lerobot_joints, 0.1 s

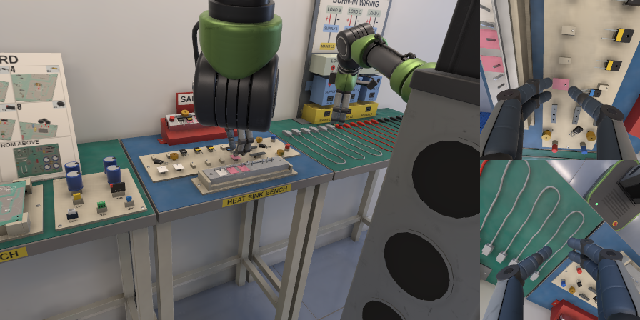R joints 11 -13 116 -22 -70 -145, 420 -329 113, 0 0 -100, -71 71 0, 24, tips 0 -21 145, 12 20 146, -12 20 146. L joints -36 3 88 -26 -60 -136, 473 -16 39, 0 0 -100, 100 0 0, 24, tips 0 21 145, 12 -20 146, -12 -20 147. Torso joints 732. Base. Camera -227 386 392, 77 -46 -43, -48 -87 7
{"right_j1.pos": 11.3, "right_j2.pos": -12.9, "right_j3.pos": 116.2, "right_j4.pos": -22.3, "right_j5.pos": -70.1, "right_j6.pos": -145.0, "right_grip.pos": 19, "right_thumb_x.pos": 0.0, "right_thumb_y.pos": -20.9, "right_thumb_z.pos": 145.4, "right_index_x.pos": 11.5, "right_index_y.pos": 19.7, "right_index_z.pos": 146.5, "right_middle_x.pos": -11.5, "right_middle_y.pos": 19.7, "right_middle_z.pos": 146.5, "left_j1.pos": -36.3, "left_j2.pos": 2.8, "left_j3.pos": 88.0, "left_j4.pos": -26.2, "left_j5.pos": -59.6, "left_j6.pos": -136.4, "left_grip.pos": 19, "left_thumb_x.pos": 0.0, "left_thumb_y.pos": 21.3, "left_thumb_z.pos": 145.4, "left_index_x.pos": 11.5, "left_index_y.pos": -19.8, "left_index_z.pos": 146.2, "left_middle_x.pos": -11.5, "left_middle_y.pos": -19.9, "left_middle_z.pos": 146.7, "t1.pos": 732.4, "forward.pos": 0.0, "left.pos": 0.0, "turn_left.pos": 0.0}

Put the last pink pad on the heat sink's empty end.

{"right_j1.pos": 11.3, "right_j2.pos": -12.8, "right_j3.pos": 116.2, "right_j4.pos": -22.3, "right_j5.pos": -70.1, "right_j6.pos": -145.0, "right_grip.pos": 19, "right_thumb_x.pos": 0.0, "right_thumb_y.pos": -21.2, "right_thumb_z.pos": 145.5, "right_index_x.pos": 11.5, "right_index_y.pos": 19.5, "right_index_z.pos": 146.0, "right_middle_x.pos": -11.5, "right_middle_y.pos": 19.5, "right_middle_z.pos": 146.0, "left_j1.pos": -36.3, "left_j2.pos": 2.9, "left_j3.pos": 87.5, "left_j4.pos": -26.3, "left_j5.pos": -59.2, "left_j6.pos": -136.1, "left_grip.pos": 19, "left_thumb_x.pos": 0.0, "left_thumb_y.pos": 21.5, "left_thumb_z.pos": 145.5, "left_index_x.pos": 11.5, "left_index_y.pos": -19.9, "left_index_z.pos": 146.2, "left_middle_x.pos": -11.5, "left_middle_y.pos": -20.2, "left_middle_z.pos": 146.9, "t1.pos": 732.4, "forward.pos": 0.1, "left.pos": 0.0, "turn_left.pos": 0.0}
